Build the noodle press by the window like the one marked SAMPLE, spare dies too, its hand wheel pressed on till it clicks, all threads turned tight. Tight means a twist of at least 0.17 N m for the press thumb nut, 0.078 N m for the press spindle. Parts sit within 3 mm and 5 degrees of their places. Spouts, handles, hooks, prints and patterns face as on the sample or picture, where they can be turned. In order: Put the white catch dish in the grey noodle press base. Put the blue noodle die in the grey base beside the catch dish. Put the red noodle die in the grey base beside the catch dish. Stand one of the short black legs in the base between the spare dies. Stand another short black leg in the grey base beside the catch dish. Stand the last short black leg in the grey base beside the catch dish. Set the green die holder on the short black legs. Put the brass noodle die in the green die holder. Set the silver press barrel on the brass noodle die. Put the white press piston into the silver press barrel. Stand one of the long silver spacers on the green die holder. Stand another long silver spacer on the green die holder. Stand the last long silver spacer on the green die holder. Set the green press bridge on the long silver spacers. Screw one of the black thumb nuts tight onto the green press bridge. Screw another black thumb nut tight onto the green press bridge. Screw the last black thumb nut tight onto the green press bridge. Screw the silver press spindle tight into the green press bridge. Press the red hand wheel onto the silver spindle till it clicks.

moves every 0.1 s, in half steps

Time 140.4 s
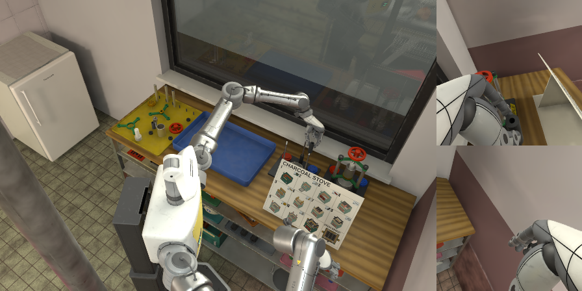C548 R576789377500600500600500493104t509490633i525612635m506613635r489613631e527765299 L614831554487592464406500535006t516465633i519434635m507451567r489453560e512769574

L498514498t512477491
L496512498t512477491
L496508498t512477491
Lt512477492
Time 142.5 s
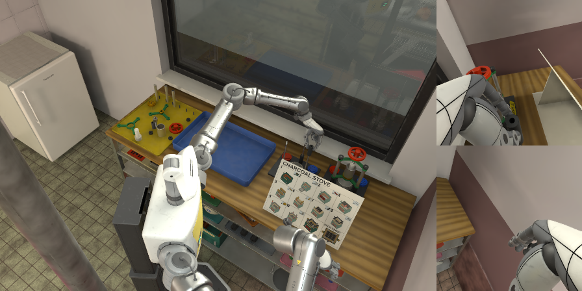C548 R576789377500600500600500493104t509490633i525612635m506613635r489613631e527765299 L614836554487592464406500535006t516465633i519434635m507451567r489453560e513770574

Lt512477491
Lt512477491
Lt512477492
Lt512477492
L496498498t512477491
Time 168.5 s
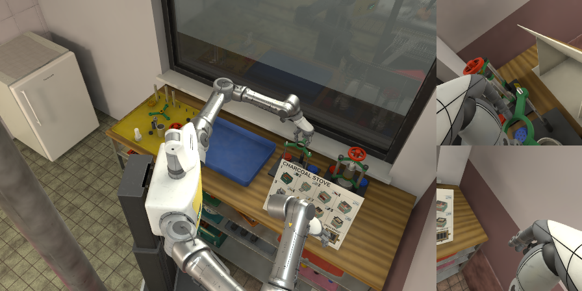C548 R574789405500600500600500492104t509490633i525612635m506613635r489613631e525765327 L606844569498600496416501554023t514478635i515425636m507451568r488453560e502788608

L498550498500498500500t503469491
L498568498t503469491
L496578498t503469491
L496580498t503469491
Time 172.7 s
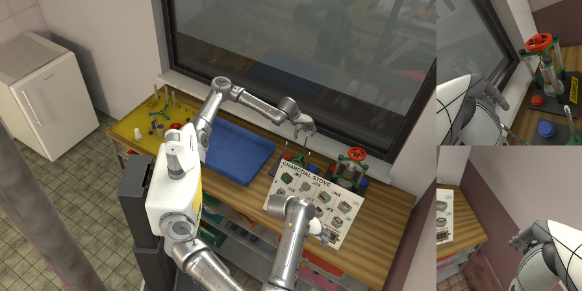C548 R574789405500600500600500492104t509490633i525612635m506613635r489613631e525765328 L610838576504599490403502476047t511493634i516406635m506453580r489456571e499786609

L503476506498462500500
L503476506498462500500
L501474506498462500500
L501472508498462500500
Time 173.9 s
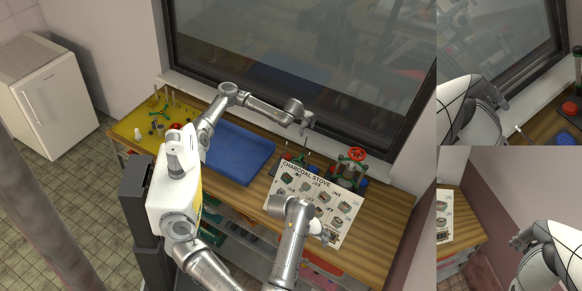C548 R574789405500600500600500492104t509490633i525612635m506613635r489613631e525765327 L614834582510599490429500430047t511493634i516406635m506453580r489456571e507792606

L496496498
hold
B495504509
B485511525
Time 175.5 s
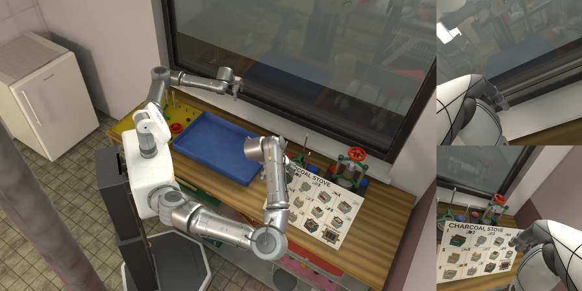C548 R553790482499600500595501532104t509490633i525612635m506613635r489613631e535765389 L520834661513599495462500407047t511493634i516406635m506453580r489456571e417792641

B471537564
B472535560
B477529551
B484521537
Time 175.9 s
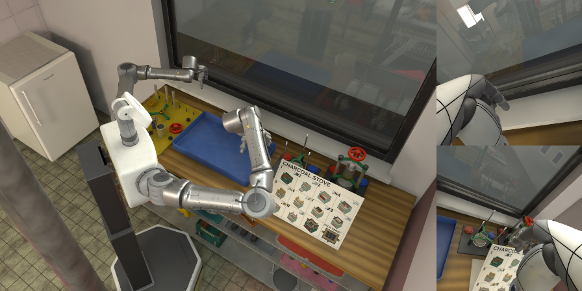C548 R534788517500600499588500547104t509490633i525612635m506613635r489613631e534766421 L472834687515599496478500403047t511493634i516406635m506453580r489456571e374792649

B492510519
B496507512
B495515522
B490528540
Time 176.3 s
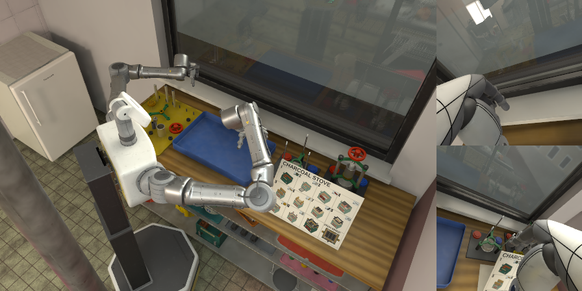C548 R531790526499600501585501552104t509490633i525612635m506613635r489613631e533766432 L458833693514599498484501401047t511493634i516406635m506453580r489456571e360793651

B485538555
B482544563
B482545563
B484540557
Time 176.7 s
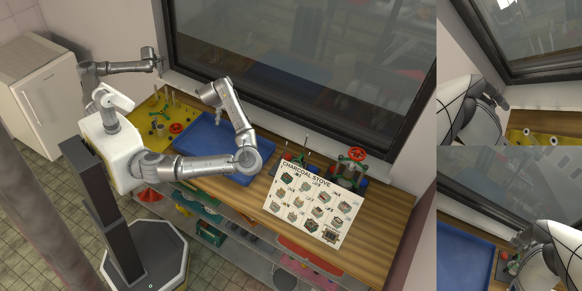C548 R506788560500600499576500565104t509490633i525612635m506613635r489613631e527765469 L409835713515599500500500400047t511493634i516406635m506453580r489456571e318792653

B488530545
B493518528
hold
hold
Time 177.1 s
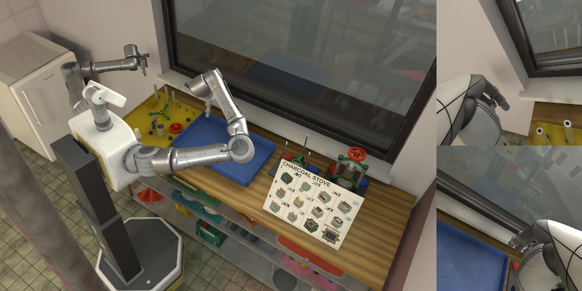C548 R493789575500600499570500571104t509490633i525612635m506613635r489613631e521766486 L382834719515599501508500400047t511493634i516406635m506453580r489456571e297792652

hold
hold
hold
hold
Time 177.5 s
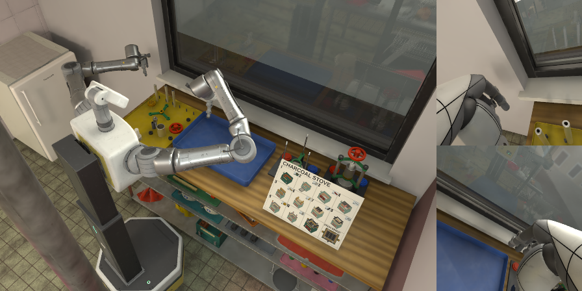C548 R494789575500600500570500571104t509490633i525612635m506613635r489613631e522765487 L383834719515599501508500400047t511493634i516406635m506453580r489456571e297792652

L498498498
hold
hold
hold
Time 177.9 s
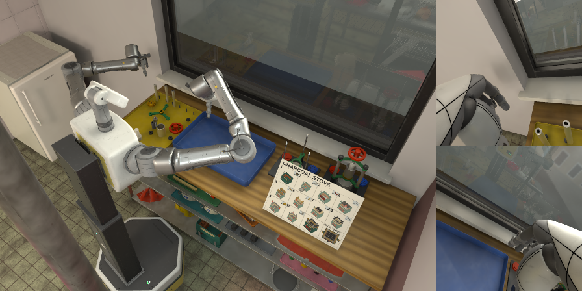C548 R494789575500600500570500571104t509490633i525612635m506613635r489613631e521766487 L384834719514599501508500400047t511493634i516406635m506453580r489456571e297792652

L496514496
L494536495
L494562495
L494580495
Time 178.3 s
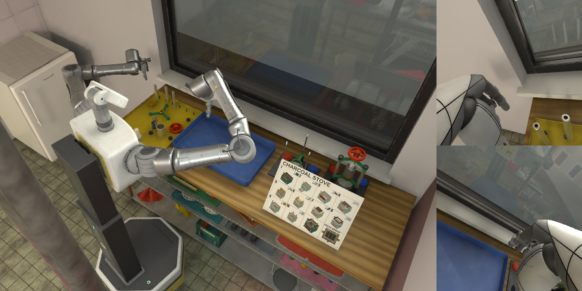C548 R494789575500600500570500571104t509490633i525612635m506613635r489613631e521765487 L383844718514599501508500400047t511493634i516406635m506453580r489456571e297796652

L494592495
L494598495
L496600496
L496600496e513554493
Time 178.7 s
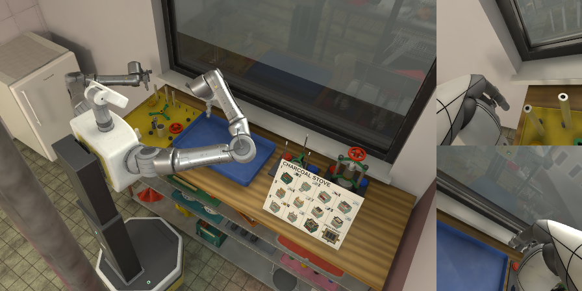C548 R494789575500600500570500571104t509490633i525612635m506613635r489613631e521765487 L382865718514599501508500400047t511493634i516406635m506453580r489456571e297807650

L496600496
L498598496
L498594496500498500500
L500584496
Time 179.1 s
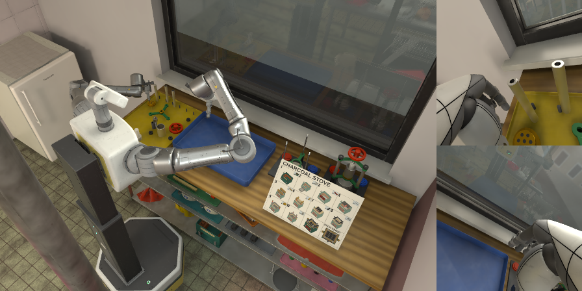C548 R494789575500600500570500571104t509490633i525612635m506613635r489613631e521765487 L382886718514599501509499400047t511493634i516406635m506453580r489456571e299818647

L500564496
L498542496502500500500
L498518498
hold
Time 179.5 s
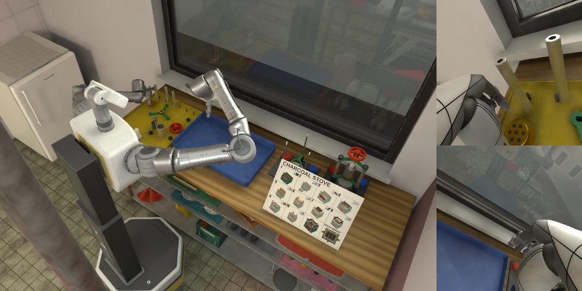C548 R494789575500600500570500571104t509490633i525612635m506613635r489613631e521765487 L381894718514599501509500400047t511493634i516406635m506453580r489456571e301825645

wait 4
L500496500
hold
hold
hold
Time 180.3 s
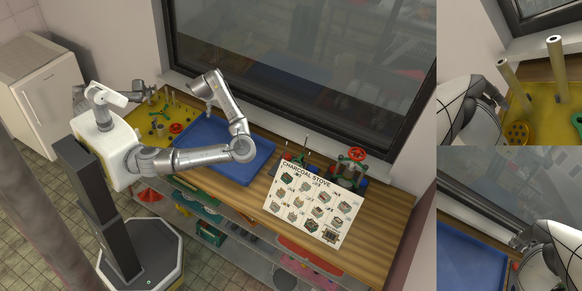C548 R494789575500600500570500571104t509490633i525612635m506613635r489613631e521765487 L381894718514599501509500400047t511493634i516406635m506453580r489456571e302825646

L496510498e506502503
L496524496
L496530496
L498528496i500502500
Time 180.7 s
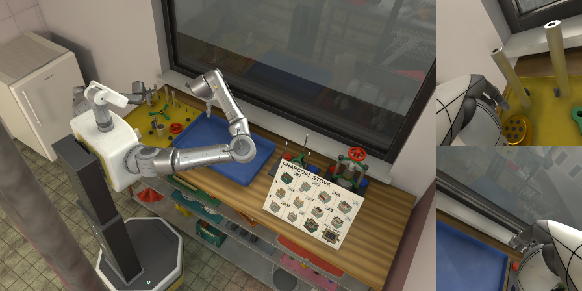C548 R494789575500600500570500571104t509490633i525612635m506613635r489613631e521765487 L381899718514599501509500400047t511493634i516406635m506453580r489456571e302827645

L500520498t501496500i500505500
L500510498t501493500i500508500
L498502498t502490500i500510500
Lt502490500i500511500
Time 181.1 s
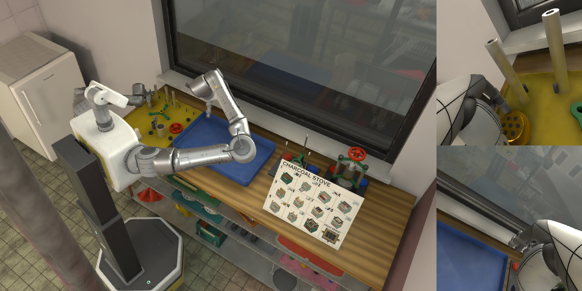C548 R494789575500600500570500571104t509490633i525612635m506613635r489613631e521765487 L381902718514599501509500400035t513486634i516416635m506453580r489456571e303829644

Lt500503500i500511500
Lt499500500i500503500
Lt500490499i501511498m500500498r500500498
Lt502478497i502517496m500500496r500500497
Lt501476496i502520495r500500497
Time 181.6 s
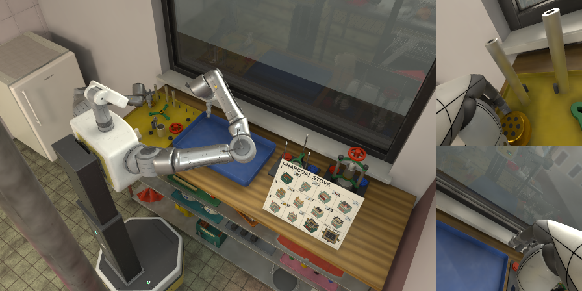C548 R494789575500600500570500571104t509490633i525612635m506613635r489613631e521765487 L381902718514599501509500400033t513486634i516419635m506453578r489456569e303829644

Lt502474496i503523495m500500497r500500497
Lt502475496m500500497r500500497
L500494498t502475496m500500497r500500497
L500476498t502476495m500500497r500500497
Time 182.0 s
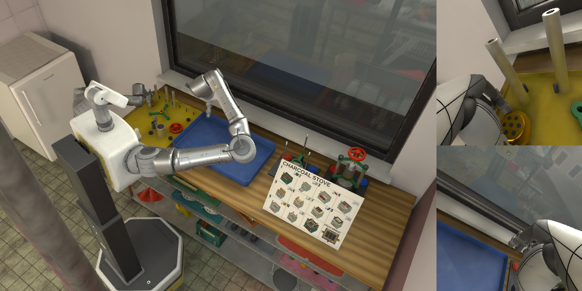C548 R494789575500600500570500571104t509490633i525612635m506613635r489613631e521765487 L381902718514599501509500400032t513485634i517419636m506453574r490456566e303829644

L500450498t502476495m500500497r500499497
L500418498t502476495m500500497r500499497
L501394494t502476496m501500497r500499497e486440521
L501380492t502477496m501499497e484430520
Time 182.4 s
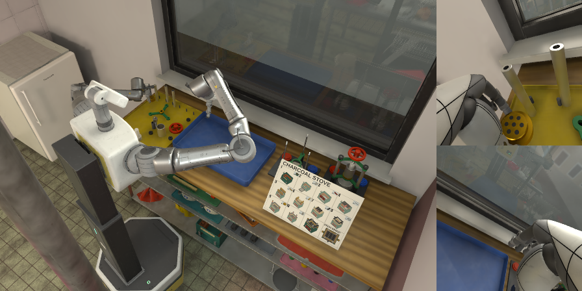C548 R494789575500600500570500571104t509490633i525612635m506613635r489613631e521765487 L381888718514599502509500400031t513484634i518419636m507453570r489455562e299821647

L503376490500502502500t502477496m500499498r499499499e488430519
L505386489500508502500t502477496m500499499e487436513
L506396487500516500500t502477496i501524494m500499499r500499499e483436508
L504418486498528500500t502477496
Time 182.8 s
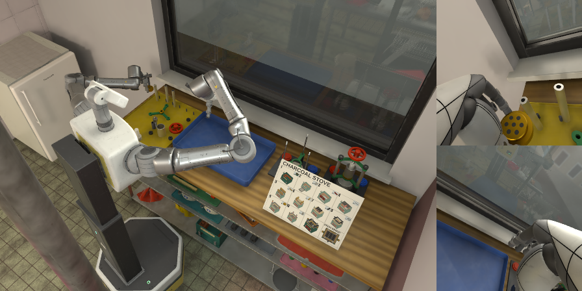C548 R494789575500600500570500571104t509490633i525612635m506613635r489613631e521765487 L382865716514599501503501400032t513484634i517419636m507452568r489454560e295806649

L503436488498536500500t502477496
L503448490500540500500t502477496
L503454490500540500500t502477496
L503456490500540498500t502477496
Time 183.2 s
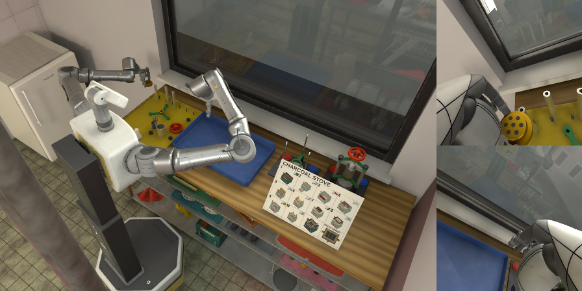C548 R494789575500600500570500571104t509490633i525612635m506613635r489613631e521765487 L382854714513599497476500403032t513484634i515419635m507451568r489454560e290795648

L503458488500540498500t502476496
L503460488500540500500t502477496
L503460488500538500500t502477496
L503460488500538500500t502476496
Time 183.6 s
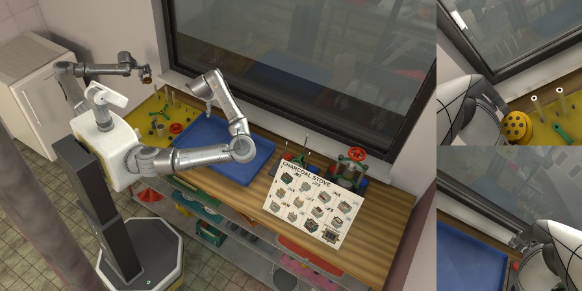C548 R494789575500600500570500571104t509490633i525612635m506613635r489613631e521765487 L383847712512599493449500414032t513484634i515419635m507451568r489454560e288787647

L503460488500540500500t501476496
L503462488498540500500t501476496
L503460488498540500500t501476496
L506458487500540500500t501476496
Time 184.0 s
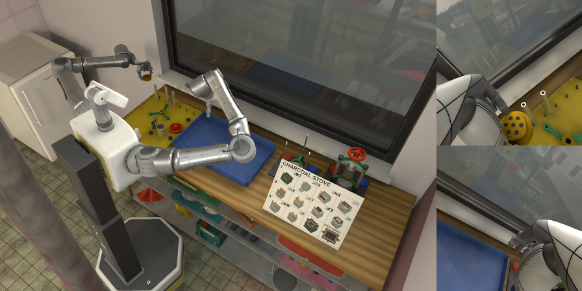C548 R494789575500600500570500571104t509490633i525612635m506613635r489613631e521765487 L384840710509599490427500432032t513484634i515419635m507451568r489454560e288781647

L504458486500540500500t501476496
L504456486500540500500t501476495i504524494
L506454487500538500500t501476495
L506452485500538500500t500477496
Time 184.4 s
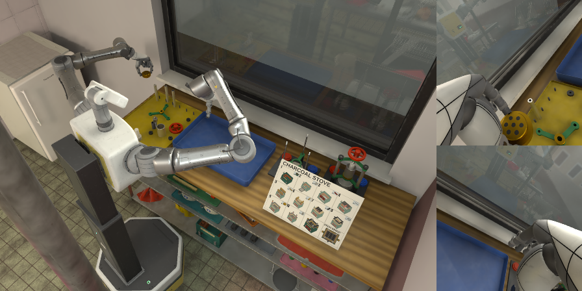C548 R494789575500600500570500571104t509490633i525612635m506613635r489613631e521765487 L385831708506599488410500456032t513484634i516419635m507451568r489454560e290780648

L506454483500534500500t500477496
L504476484500522500500t500477496
L504500486t500476496
L501508490498502500500t500476496
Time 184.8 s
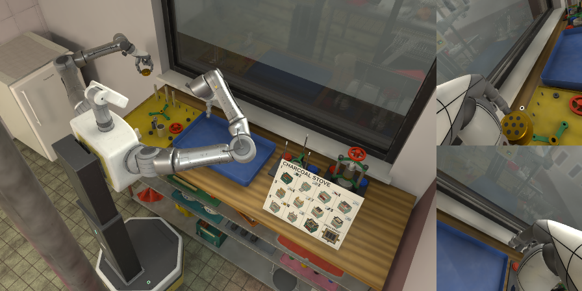C548 R494789575500600500570500571104t509490633i525612635m506613635r489613631e521765487 L386827705504599487404500471032t513484634i517419635m507451568r489454560e292780649

Lt500476495
Lt500476495
Lt500476495
Lt500476496
Lt500476496
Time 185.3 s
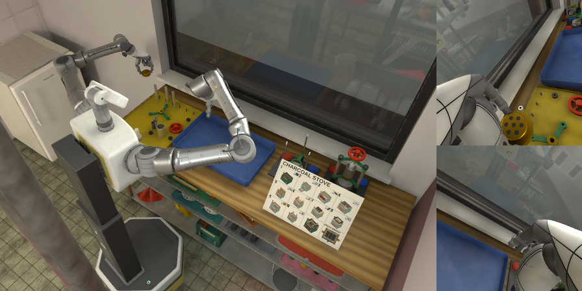C548 R494789575500600500570500571104t509490633i525612635m506613635r489613631e521765487 L386828705504599486404500472032t513484634i517419635m507451568r489454560e292781649

Lt500476496
L501494494t500476495
Lt500476495
Lt500476495
Lt500476496
Lt500476496
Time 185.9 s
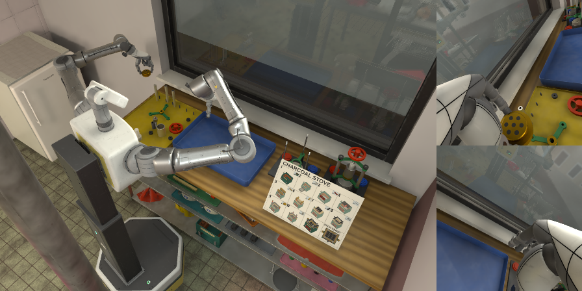C548 R494789575500600500570500571104t509490633i525612635m506613635r489613631e521765487 L386828705504599486404500472032t513484634i517419635m507451568r489454560e292781649

Lt500476496 B501497496
Lt500476495 B504488483
Lt500476495 B507476465
L511492491502500502500t500476495 B510465449
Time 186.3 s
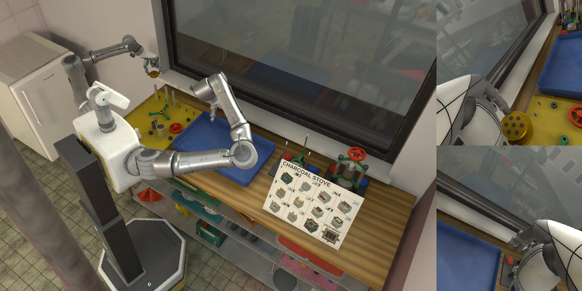C548 R503788564501600499575500566104t509490633i525612635m506613635r489613631e524766476 L404828701504599486402501478032t513484634i517420635m507451568r489454560e304781651

Lt500476496 B512458440
Lt500476496 B513456436
Lt500476496 B512458439
Lt500476495 B510465449
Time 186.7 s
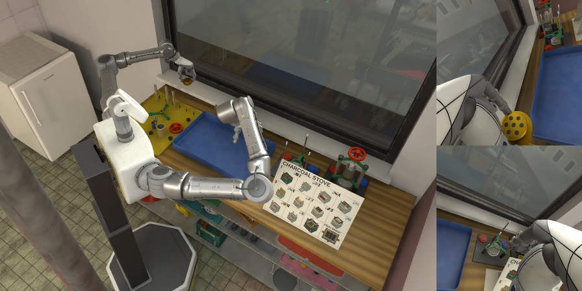C548 R529790527499600500586501552104t509490633i525612635m506613635r489613631e532766440 L456828680500599486400499496032t513484634i517420635m507451568r489454560e346781651

Lt500476495 B507475464
Lt500476495 B503488481
Lt500476496 B504492487
Lt500476496 B509487477
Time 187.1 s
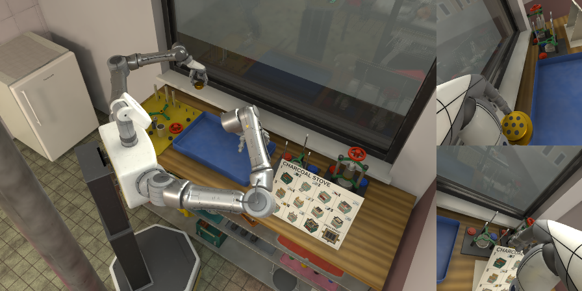C548 R533788515500600500589500546104t509490633i525612635m506613635r489613631e533765425 L470828673500599486400500502032t513484634i517420635m507451568r489454560e363780648

Lt500476496 B517476460
Lt500476495 B522466446
Lt500476495 B525460438
Lt500476496 B525459436
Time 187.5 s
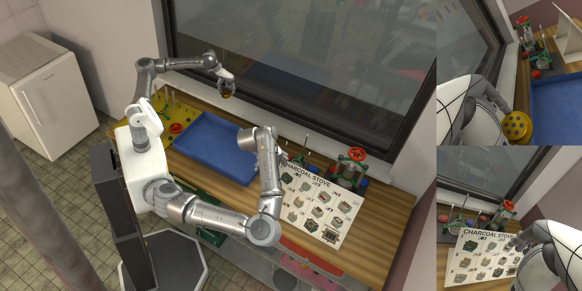C548 R553790483499600500595501531104t509490633i525612635m506613635r489613631e534766396 L516828648497599486402499519032t513484634i517420635m507451568r489454560e400781644

Lt500476496 B523464443
Lt500476496 B518472455
L485498510t500476496 B511484472
Lt500476495 B505493486
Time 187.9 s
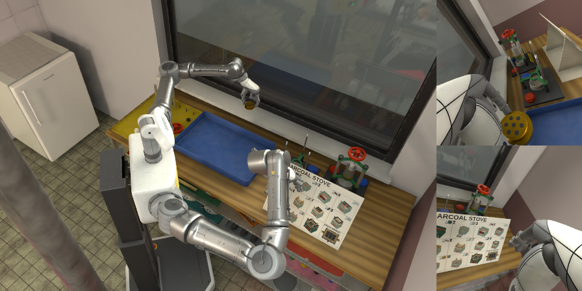C548 R560789458500600500598500520104t509490633i525612635m506613635r489613631e533765372 L542827627495599487405499530032t513484634i517420635m507451568r489454560e432780634

Lt500476495 B508493485
Lt500476496 B517486470
Lt500476496 B527477452
Lt500476496 B533471441
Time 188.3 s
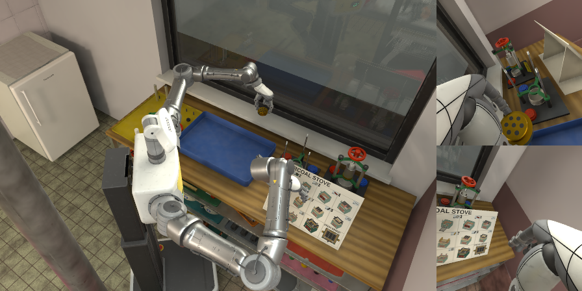C548 R565788442500600499599500510104t509490633i525612635m506613635r489613631e531766359 L565828611495599487408501539032t513484634i517420635m507451568r489454560e453781629

Lt500476495 B536468436
Lt500476495 B535470439
Lt500476496 B529475448
Lt500476496 B520482462
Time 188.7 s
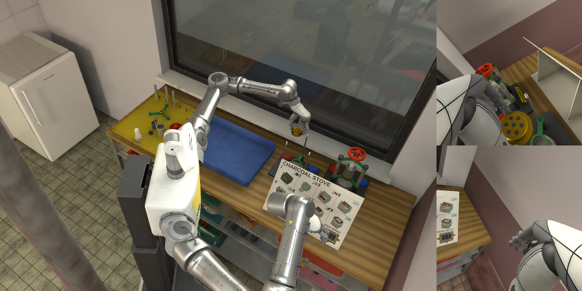C548 R574790406499600501600501493104t509490633i525612635m506613635r489613631e525765331 L602828573492599489416499554032t513484634i517420635m507451568r489454560e495780611

Lt500476496 B510490480
Lt500476496
Lt500476495
Lt500476495
